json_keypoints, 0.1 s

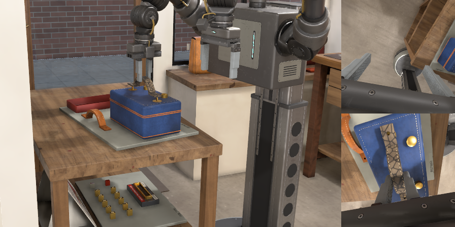R 499 -76 189, 0 0 -100, -100 8 0, 23. L 505 311 291, 0 0 -100, 0 -100 0, 110. Base. Camera 1416 1322 586, -57 -77 -30, -81 59 2
{"right": {"points": [498.9, -76.2, 308.5, 520.5, -77.6, 188.6, 477.3, -74.3, 188.5]}, "left": {"points": [505.2, 311.6, 411.3, 505.1, 246.5, 291.3, 505.1, 376.5, 291.2]}, "base": [0.0, 0.0, 0.000]}

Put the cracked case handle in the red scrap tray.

{"right": {"points": [498.5, -108.2, 323.7, 515.3, -111.7, 203.7, 482.0, -104.2, 203.7]}, "left": {"points": [505.0, 310.8, 411.5, 505.0, 245.8, 291.6, 505.0, 375.8, 291.5]}}
